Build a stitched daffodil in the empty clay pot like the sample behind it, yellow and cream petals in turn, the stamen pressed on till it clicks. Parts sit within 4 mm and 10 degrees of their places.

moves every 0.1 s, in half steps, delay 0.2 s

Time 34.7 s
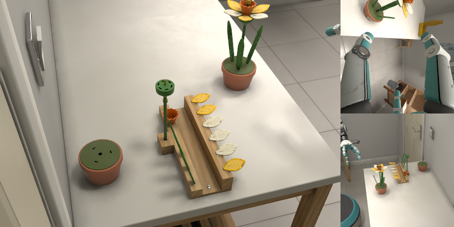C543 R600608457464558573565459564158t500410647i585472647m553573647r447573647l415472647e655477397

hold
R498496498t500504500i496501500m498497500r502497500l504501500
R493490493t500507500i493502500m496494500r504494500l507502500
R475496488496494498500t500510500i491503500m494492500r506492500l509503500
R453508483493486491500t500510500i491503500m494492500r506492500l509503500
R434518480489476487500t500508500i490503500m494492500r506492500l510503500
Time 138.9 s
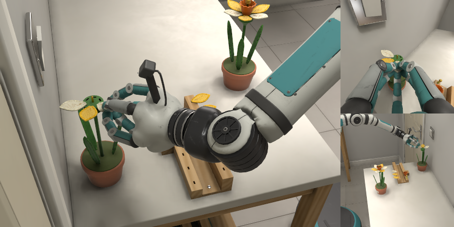C543 R472620383425528559555576534004t500489646i510497647m506512645r497505645l488498646e598555393

R502498502500500500500
R502498502
hold
hold
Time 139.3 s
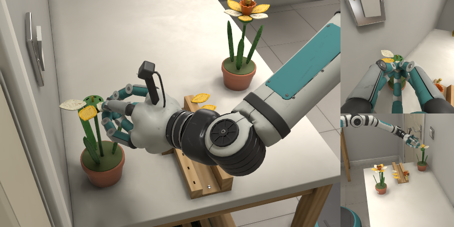C543 R472620383425528560555576533004t500489646i510497647m506512645r497505645l488498646e598558393

Rt501509495i484504489
R504496504
hold
hold
hold
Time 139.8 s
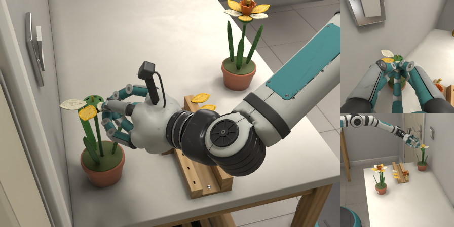C543 R472620383425528560555576533004t500489646i510497646m506512645r497505645l488498646e598558393

Rt501506497i489503493m495491495r505493494l511503494
Rt500502499i497501498m498497498r501498498l503501498
Rt500499500i501500500m500501500r500501500l499500500
hold
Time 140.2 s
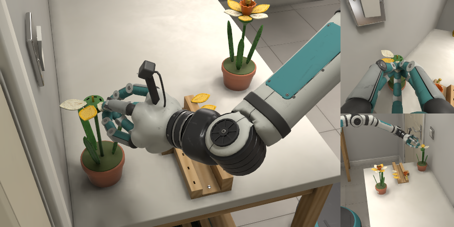C543 R472620383425528560555577533004t500489646i510497646m506512645r497505645l488498646e598557393

Rt500499500m501500500r500501500
Ri500500499m501500499l500499499
Rt500497499i503499499m502501499r498502499l498499499
Rt500492500i509497500m504504500r494508501l495497500
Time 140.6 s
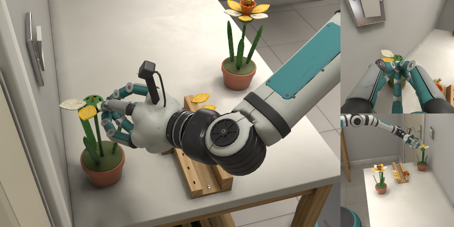C543 R472620383425528560555576533008t500487646i512496647m507514646r496506646l486497647e598557393

Rt500488500i511496500m506506501r491512501l493496500
Rt500493501i508498501m505505501
Rm503502501r495506501
Rm501500500
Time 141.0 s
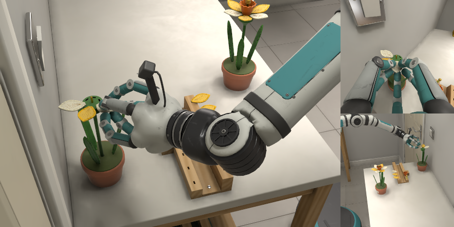C543 R472620383425528560555576533021t500479646i518494646m511517646r492512646l482495646e598557393

Rm500499500
hold
hold
R510494499
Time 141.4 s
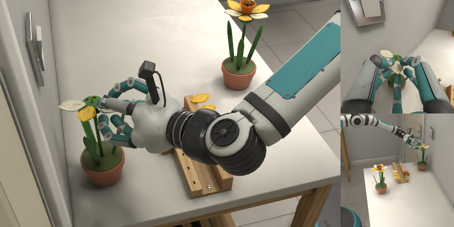C543 R472620383425528560555576533030t500476647i522493647m514519647r487518647l478493646e598557393

R519492494
R530486483
R540486478500498500500
R547494490500492498500
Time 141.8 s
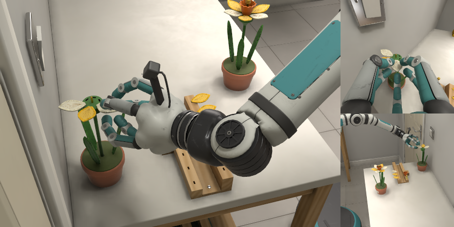C543 R476619381425528560555577533030t500476647i522493647m514519647r487518647l478493646e599553391

R551504509498488498500
R552508519498486498500
R555514529498482498500
R560524544498478496500
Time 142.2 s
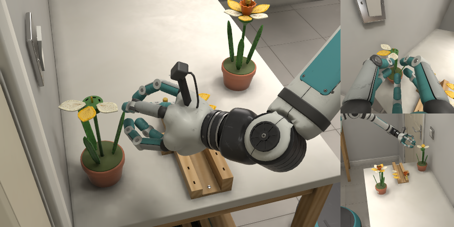C543 R486620380420529553553576538030t500476647i522493647m514519647r487518647l478493646e602537391

R563532556498474496500
R566538565498472496500
R569544573499470494500
R567546575499470494500
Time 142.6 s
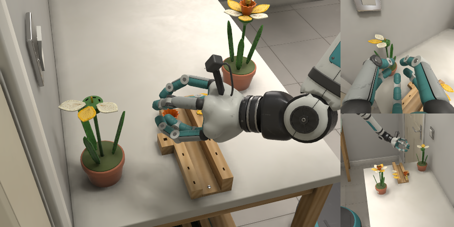C543 R499626391412531537546575547030t500476647i522493647m514519647r487518647l478493646e604522397

R565546577499470494500
R563548576499470494500
R561548576498468496500
R557550576498468496500
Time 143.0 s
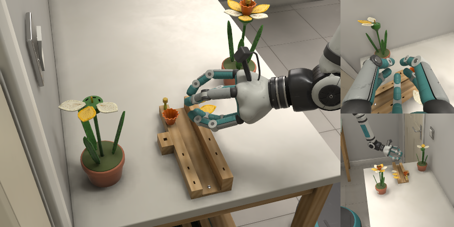C543 R513637407408536516538574556030t500476647i522493647m514519647r487518647l478493646e600518409

R555552578498468496500
R553554577496468496500
R547558575496468496500
R532560565498470496500
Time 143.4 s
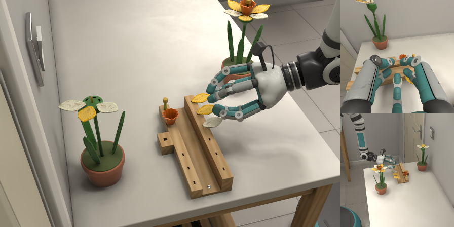C543 R524648421408539496528573562030t500477647i522493647m514519647r487518647l478493646e594521423

R519554552498474496500
R509532527
hold
R500498498500498500500
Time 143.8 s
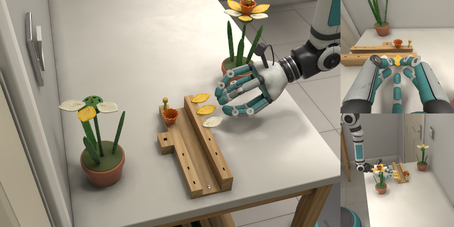C543 R530660433412541477518574565030t500477647i522493647m514519647r487518647l478493646e589531445

hold
hold
hold
hold
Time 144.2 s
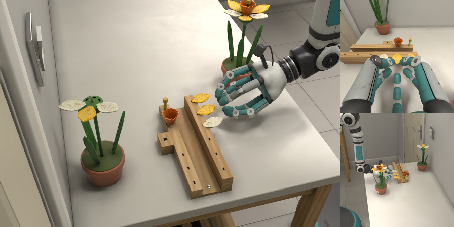C543 R530660433412541476517574565030t500477647i522493647m514519647r487518647l478493646e589533448

hold
hold
hold
R502498498
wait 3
R496500500
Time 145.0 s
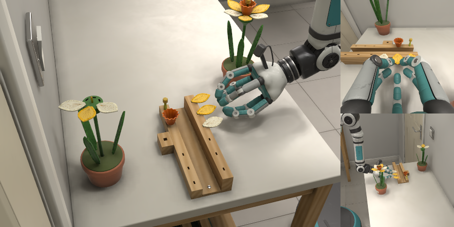C543 R530660433412541476517574565030t500477647i522493647m514519647r487518647l478493646e589532447

R490502499
R482502494
R477504492t500502500i498500500m499499500r501499500l501500500
R476504494t500506500i495501500m497496500r503496500l504501500
R480502494500500502500
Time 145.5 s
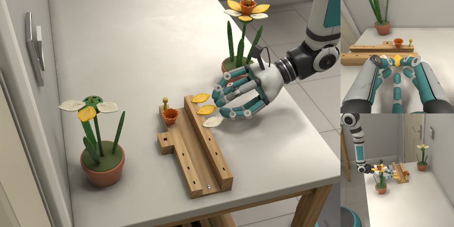C543 R527661432412541476517574565030t500477647i522493647m514519647r487518647l478493646e589534446

R488500497499500506500t500506500i495502500m497496500r503496500l504501500
R496500500499500508500t500506500i495502500m497496500r503496500l505501500
R502500500497500508500t500506500i495502500m497496500r503496500l505502500
R502498500497500508500t500506500i494502500m497496500r503495500l505502500
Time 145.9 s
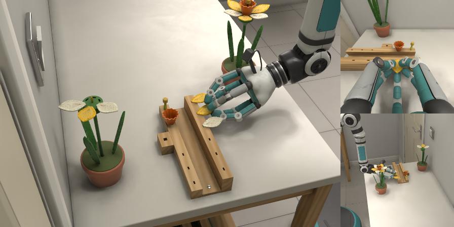C543 R523662430411539476515574565019t500484647i517495647m511515647r490514647l482494647e588536445

R502498502499500506500t500506500i494502500m497495500r503495500l505502500
R502500502500500504500t500500499i496501499m496495499r503495499l500500499
Ri499500499m496493499r504495501l500499499
Rm495492500r505494502
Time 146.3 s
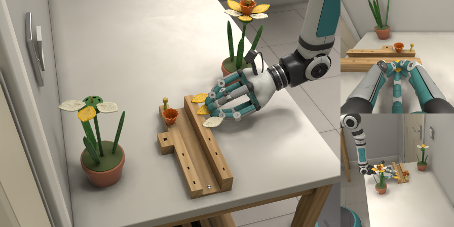C543 R523662431409535476512576564010t500489648i513496648m508512648r493510647l485496648e587538445

Rm495492500
Rt500504498i493503497m495492496r505495495l505502498
Rt500509496i487505493m492489489r509491489l511504494
Rt500512493i482507489m489485485r511488486l516505490
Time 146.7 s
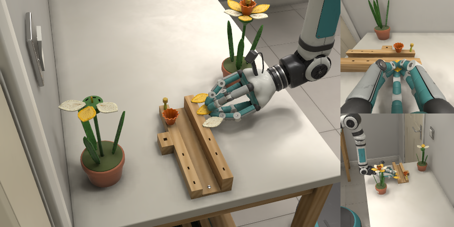C543 R523662431409534475511576564005t500487647i513495648m506509651r494505650l484495647e587539446

R502496500
R502494500i484506490m491485488
R504492500t500509495m491485489
R504488500l515503492
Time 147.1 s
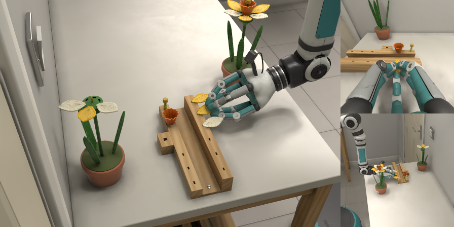C543 R523662430409534475511576564001t500490646i511497647m505509648r496503646l486496646e587539445

R504482500
R504476502
R498468500m492485490r511488489
R483446486498496502500
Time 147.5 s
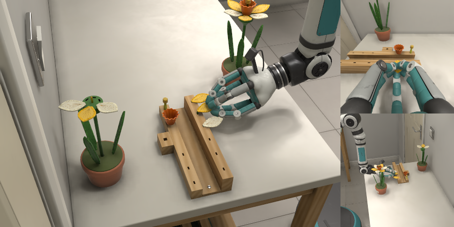C543 R523659430409534475511576564002t500490646i511497647m506509648r496503646l486496646e588537445

R464424473498494502500
R451420465498492502500
R442422458498492502500
R438426454498492502500m493486491
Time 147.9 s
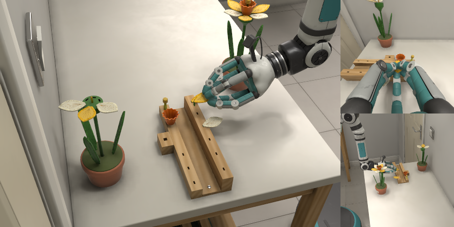C543 R518646426410533472509577563002t500490646i511497647m506509648r496503646l486496646e592524442

R434428452498492502500
R432434451498492502500
R432436451498492502500
R430438451496490502500i485506490r512487488
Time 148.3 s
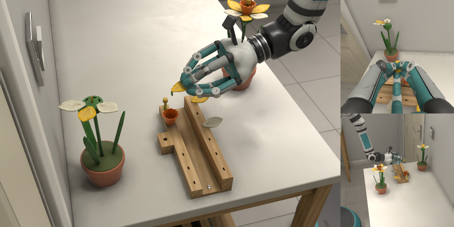C543 R503630416411531466504578563002t500490646i511497647m506510648r496503646l486496646e596515437

R428442451496492502500
R430454453498492502500
R438466460
R464482478498496500500m494486491
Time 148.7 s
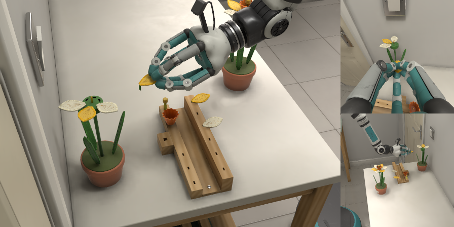C543 R487618404413529460499579561002t500490646i511497646m506510648r496503646l486496646e597514433

R490492495
hold
hold
R502500500i485507490m494486492r512486487l514504492
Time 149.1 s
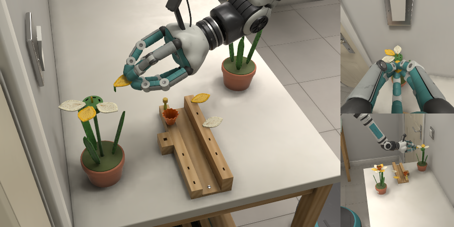C543 R480615400414529458498580560002t500490646i511497647m506510648r496503646l487496646e596515432

hold
hold
hold
hold
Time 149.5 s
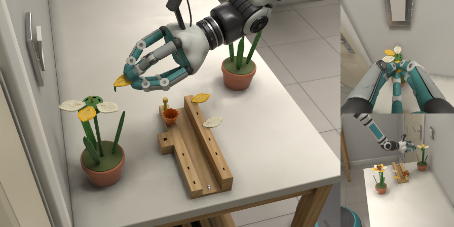C543 R480615400414529458497580560002t500490646i511497647m506510648r496504646l486497646e596515432

Rr513486486
R502496504
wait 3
R498498498
R494498495502502498500
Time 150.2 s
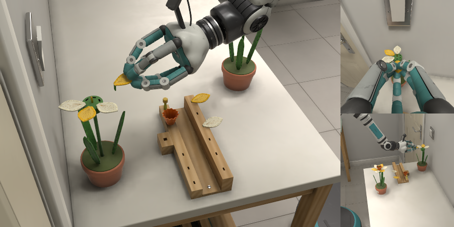C543 R480615400414529458497580560002t500490646i511497647m506510648r497504646l487497646e596515432

R487500491
R479500488500504496500
R475500488501504494500
R477498486503504494500
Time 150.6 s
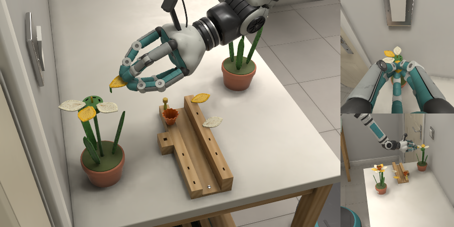C543 R477615398414531459500579561002t500490646i511497647m506510648r497504646l487497646e595517431

R485502491
R492506495500502498500
R498508500
R500508502
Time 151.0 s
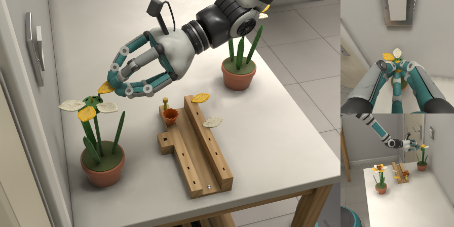C543 R473616396414534461504579562002t500490646i511497647m506510648r497504646l487497646e595519429

R502510502
R502510502
R502508502
R502504502
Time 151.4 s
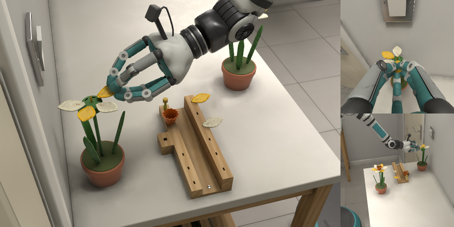C543 R473619396414534462504579562002t500490646i511497647m506510648r497504646l487497646e594521429

Ri485508490r513485486l514503492
hold
R502498500
hold
hold
